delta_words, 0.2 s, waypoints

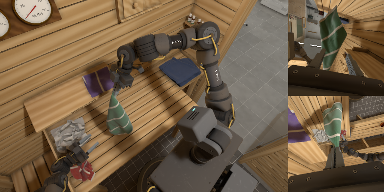R -118 633 422, -34 91 -25, 60 0 -80, 2. L -275 938 288, 68 4 74, -74 0 68, 60. Base. Camera 1189, 2 85 53, 100 -2 0

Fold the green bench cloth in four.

R right 0 open 1 B500500500
